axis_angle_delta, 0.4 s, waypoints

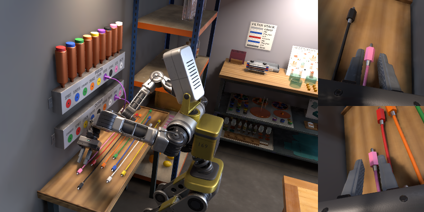R 497 -243 46, 36 -75 -55, -87 -4 -50, 24. L 485 274 52, -5 76 -64, 100 7 0, 24. Base. Camera -236 1294 1038, 29 -84 -46, -92 -37 10

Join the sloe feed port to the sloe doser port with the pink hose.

right position: 1.7 -2.1 -2.0; rotation: 0.00 1.00 -0.01 23.8; gripper: 2.5
left position: 0.0 2.1 -2.7; rotation: -0.04 -0.01 -1.00 0.5
base: 0.0 0.0 0.0
